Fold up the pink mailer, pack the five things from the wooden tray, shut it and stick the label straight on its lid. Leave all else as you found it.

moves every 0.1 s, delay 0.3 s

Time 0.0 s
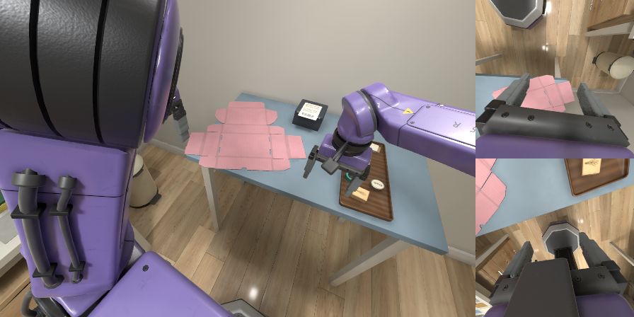C547 R557604325500600500584500446094e593536250 L454587355500600500415500553094e479509279 E532547

hold
R500497500 L500497500
R500491500e500491500 L500491500e500491500
R500482500e500482500 L500482500e500482500
R500473500e500474500 L500473500e500474500
R500467499e499470499 L500467499e499471499
R500467499e499470499 L500467499e499471499
R500469500e500471499 L500469500e499472499
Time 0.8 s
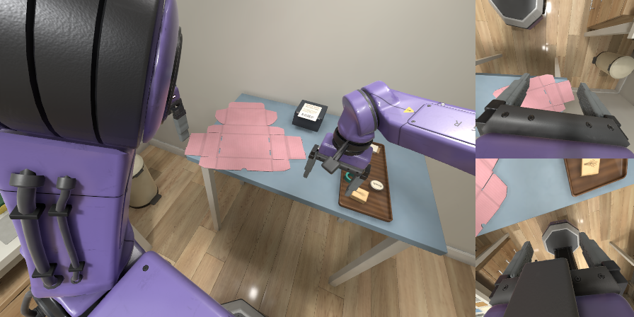C547 R557604325500600500584500446094e593535250 L454587355500600500415500553094e479508278 E532547

R500472500e500473500 L500472500e500473500
R500474500e500474500 L500474500e500473501
R500479500e501475501 L500479500e501474502
R500487500e501482501 L500487500e501480502
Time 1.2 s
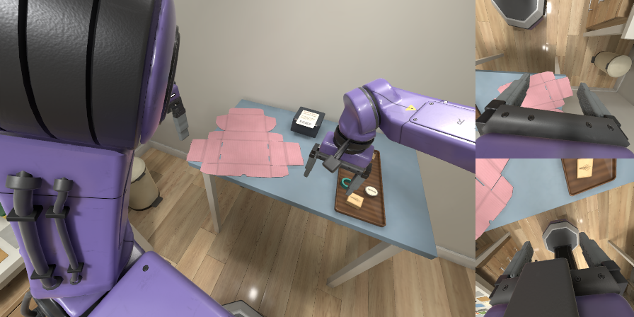C547 R557602325500600500584500447094e593534250 L454585355500600500415500553094e479508278 E532547

R500494500 Le501489502
L500498500
hold
hold
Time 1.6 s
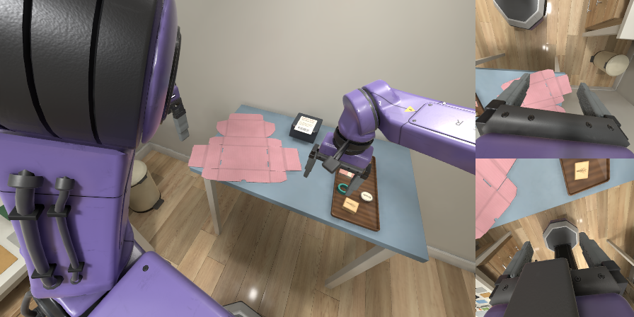C547 R557604325500600500584500446094e593536250 L454587355500600500416500553094e479509279 E532547

hold
hold
Le495498499
Le485494497
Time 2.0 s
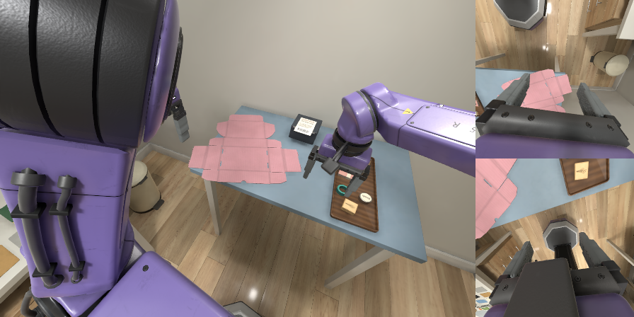C547 R557604325500600500584500446094e593536250 L454587355500600500415500553094e479509279 E532547

Le475490496
Le472489496
hold
hold
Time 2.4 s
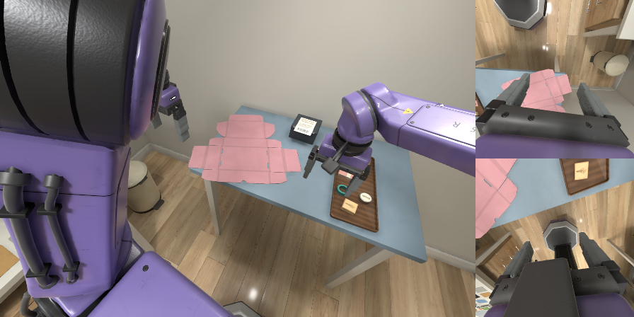C547 R557604325500600500584500447094e593536250 L454587355500600500415500553094e476508278 E532547

hold
hold
hold
hold
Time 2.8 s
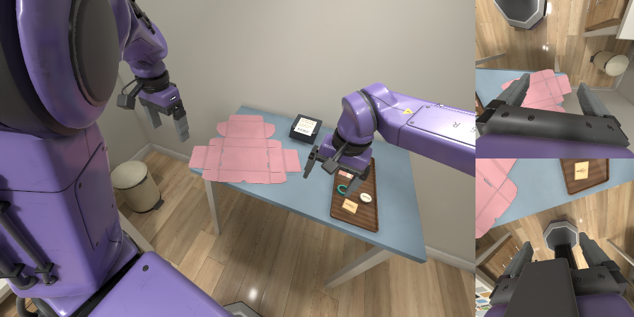C547 R557604325500600500584500446094e593536250 L454587355500600500415500553094e471506277 E532547

hold
B500500503
B501500511
B501500522
L499500500 B502500533
R498500501 B502500542
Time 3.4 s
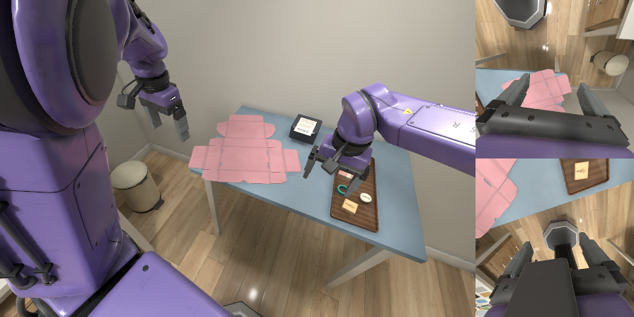C547 R557604325500600500584500446094e593536251 L454587355500600500415500553094e471506277 E532547

L498500500 B503500551
B503500559
R499499500 L499500500 B504500565
B504500571
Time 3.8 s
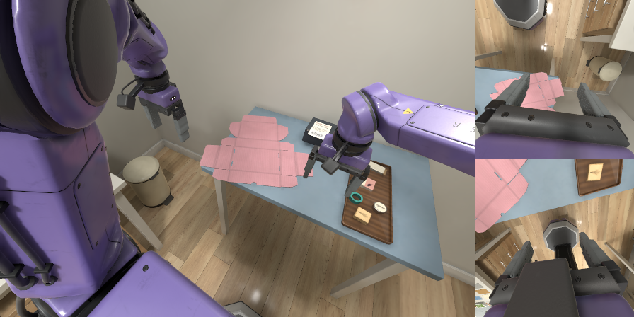C547 R557604325500600500584500446094e592536252 L454587355500600500415500553094e470506277 E532547

B504500575
R499500500 L499500499 B504500579
B505500581
L499500499 B505500582
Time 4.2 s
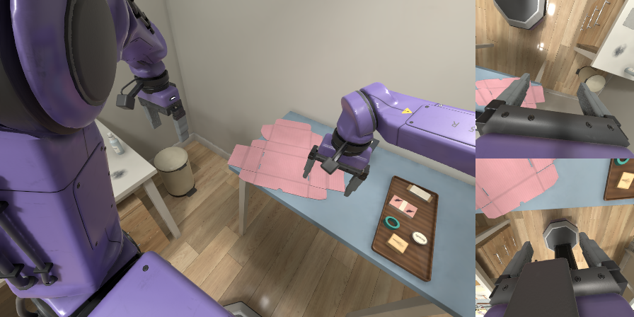C547 R557604325500600500584500446094e592536253 L453587355500600500415500553094e469506277 E532547

B504500581
B504500578
B504500575
B504500570
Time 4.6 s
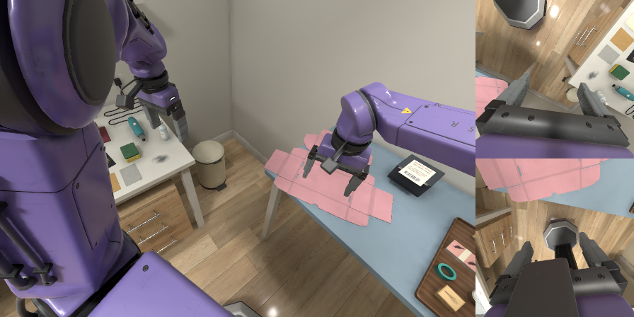C547 R557604325500600500584500446094e592536253 L453587355500600500415500553094e469506277 E532547

B504500564
B504500557
B503500549
L501499500 B502500540
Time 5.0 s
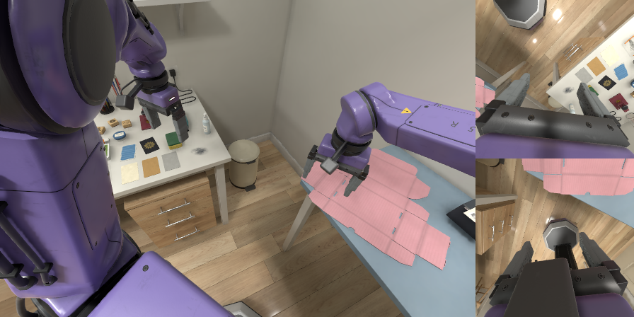C547 R557604325500600500584500446094e592536253 L453587355500600500415500553094e470506277 E532547

B502500530
R501499499 L502499499 B501500520
R502500499 B501500510
L502500500 B505500502
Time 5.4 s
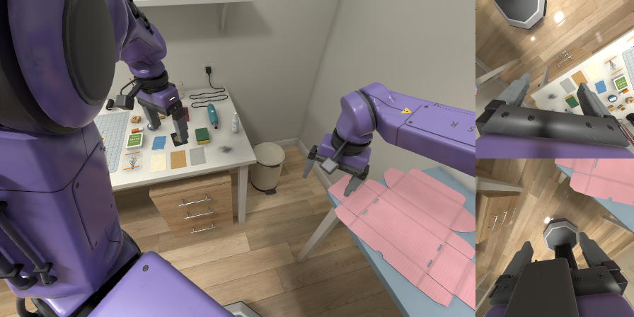C547 R557604325500600500584500446094e593536251 L453587355500600500415500553094e470506277 E532547

B515500499
B521500499
B517500501
B509500498
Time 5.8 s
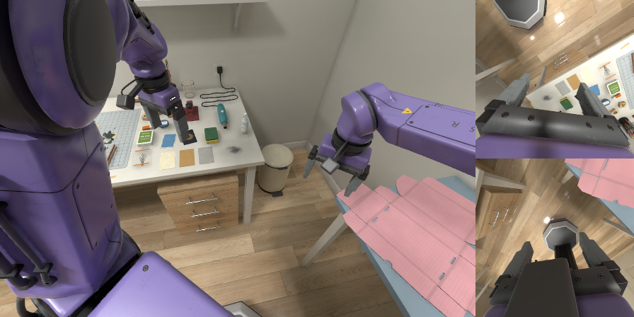C547 R557604325500600500584500446094e594536252 L454587355500600500415500553094e472506279 E532547

R498498497 B508500489
B514500475
R501499497 L502498498 B523499460
R506503503 B531499448
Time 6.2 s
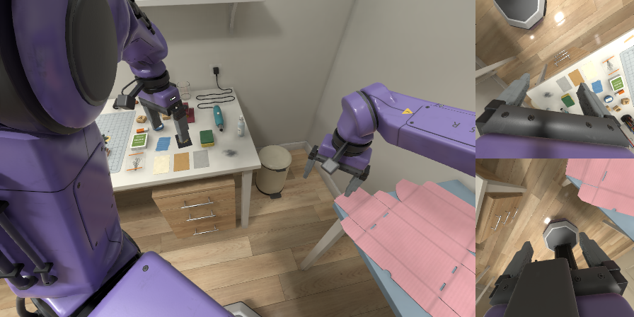C547 R557605324500600500584500447094e593536248 L453588355500600499415500553094e471506276 E532547

B538498440
B543498433
L501499498 B545497427
B545497425
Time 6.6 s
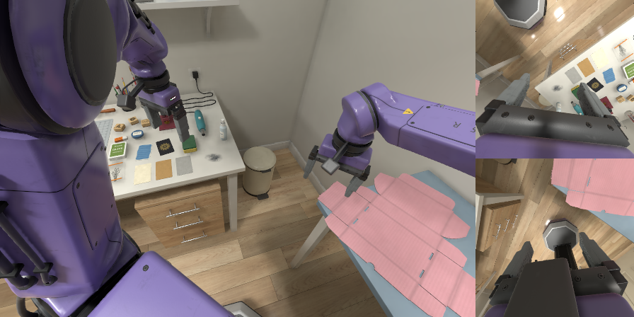C547 R557604325500600500584500446094e595536249 L454587355500600500415500553094e474506280 E532547

B545497426
B543497431
B539498437
B533498447
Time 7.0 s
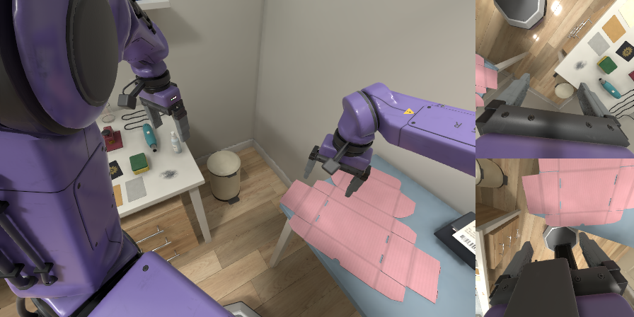C547 R557604325500600500584500446094e596536249 L454587355500600500415500553094e474506280 E532547

B527499457
L497499497 B519499470
L497499498 B510499484
R497499500 L496500498
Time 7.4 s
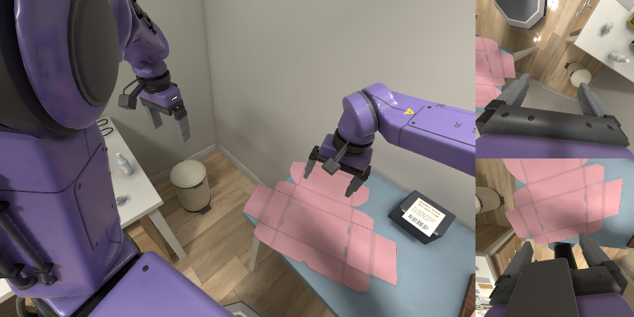C547 R557604324500600500584500446094e594536249 L454587355500600500415500553094e472506278 E532547

L496499498
hold
hold
hold
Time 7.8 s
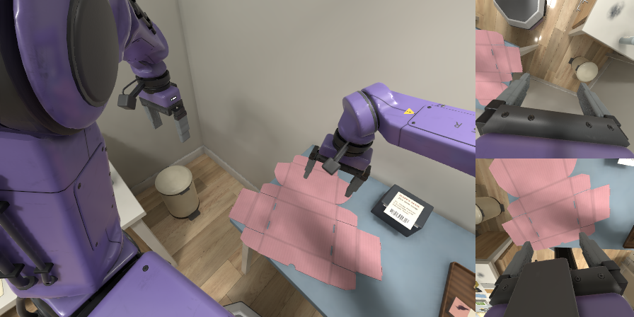C547 R557604325500600500584500446094e593536250 L454587355500600500415500553094e471506277 E532547

B500500500 E498500
E482503
E453507
E419512
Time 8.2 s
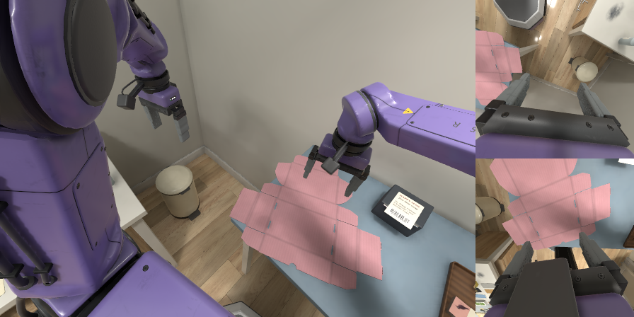C547 R557604325500600500584500446094e593536250 L454587355500600500415500553094e471506277 E532547

E392515
E382517
E391515
E417512
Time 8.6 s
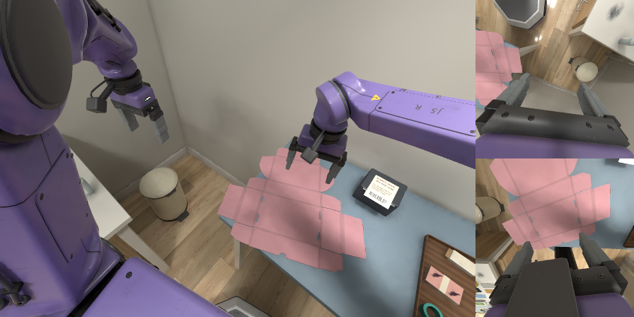C549 R536603335500600500594500466094e587536270 L428586343500600500406500534094e462505271 E520549

hold
hold
hold
hold
